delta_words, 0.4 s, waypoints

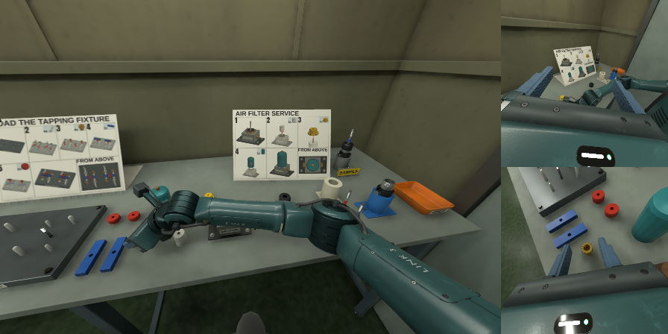R -297 389 276, -76 63 16, 21 0 98, 50. L -278 62 160, 67 7 74, 73 12 -68, 110. Base. Head 0 33. Camera 447, 0 54 84, 100 0 0

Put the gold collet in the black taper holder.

R left 10 down 20 away 4 tipaway 0 L right 0 B500500500
